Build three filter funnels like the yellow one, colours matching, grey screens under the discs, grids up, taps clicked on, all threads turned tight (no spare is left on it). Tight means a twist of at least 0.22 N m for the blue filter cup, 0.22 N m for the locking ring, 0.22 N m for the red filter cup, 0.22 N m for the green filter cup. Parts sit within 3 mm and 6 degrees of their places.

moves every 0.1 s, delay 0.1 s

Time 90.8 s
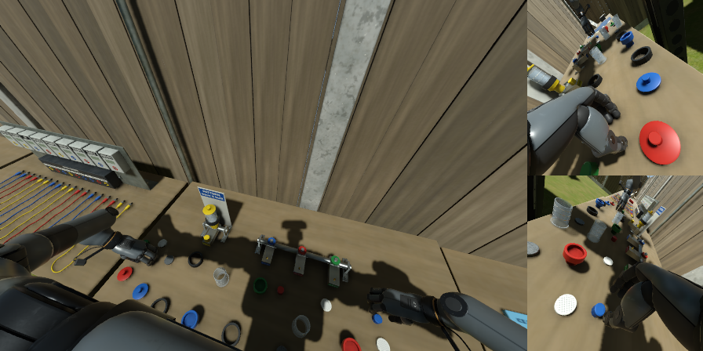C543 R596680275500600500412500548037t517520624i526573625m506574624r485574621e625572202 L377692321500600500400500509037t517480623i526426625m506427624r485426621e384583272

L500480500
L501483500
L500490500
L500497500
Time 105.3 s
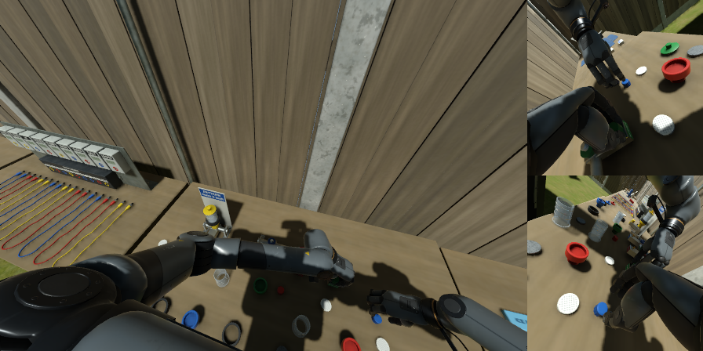C543 R596682274500600500412500548037t517520624i526573625m506574624r485574621e625573202 L567681300502600501404501529015t517472623i524443623m506438624r487445621e457613297

R502505497
R502505498
R501506500
R501506501
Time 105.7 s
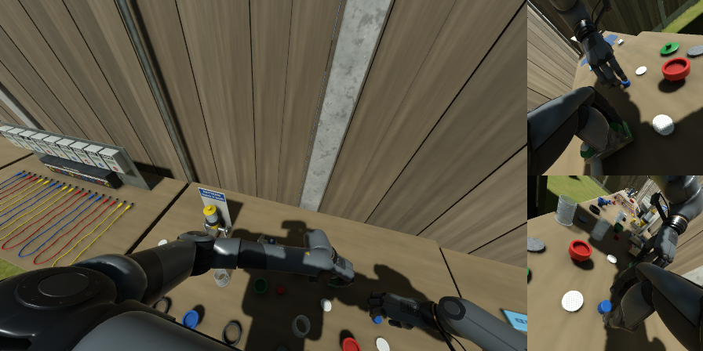C543 R597684273500600500412500548037t517520624i526573625m506574624r485574621e624575202 L567681300502600501404501529015t517472623i524443623m506438624r487445621e457613297

R501506501
R500506501
R500506500
R501506500
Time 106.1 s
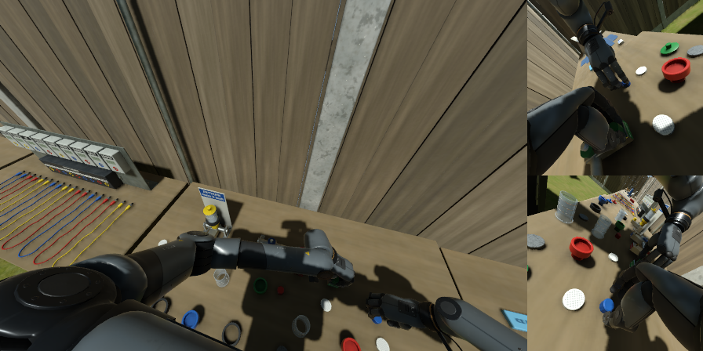C543 R597687273500600500412500548037t517520624i526573625m506574624r485574621e624577202 L567681300502600501404501529015t517472623i524443623m506438624r487445621e457613297

R501507500
R500507501
R500506501
R501506501
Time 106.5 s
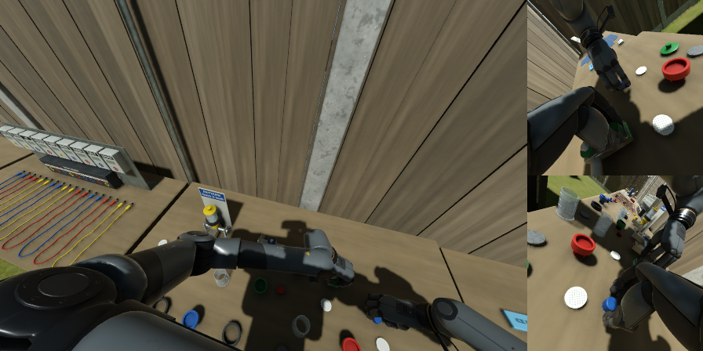C543 R597689273500600500412500548037t517520624i526573625m506574624r485574621e623579202 L567681300502600501404501529015t517472623i524443623m506438624r487445621e457613297

R501506501
R500505501
R500505501
R501504501
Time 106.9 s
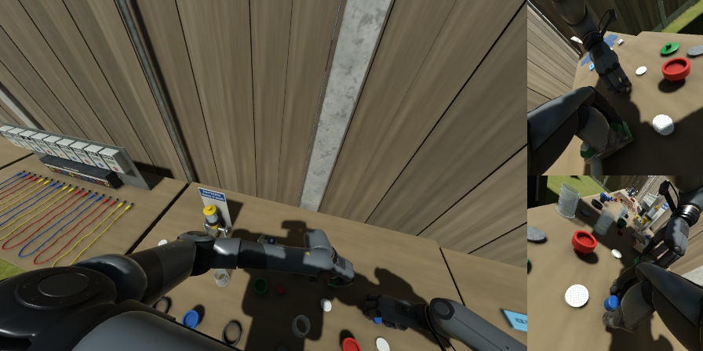C543 R597692273500600500412500548037t517520624i526573625m506574624r485574621e622581203 L567681300502600501404501529015t517472623i524443623m506438624r487445621e457613297

R501504500
R501504500
R500504500
R500500501 L501500501500500500500
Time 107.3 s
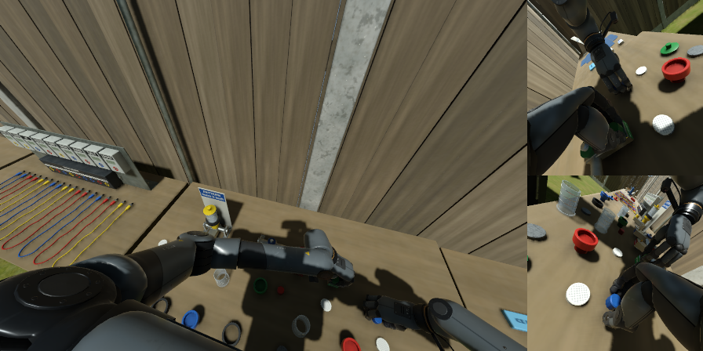C543 R597693273500600500412500548037t517520624i526573625m506574624r485574621e622582203 L567681300502600501404501529015t517472623i524443623m506438624r487445621e457613297

hold
L501501501
hold
hold
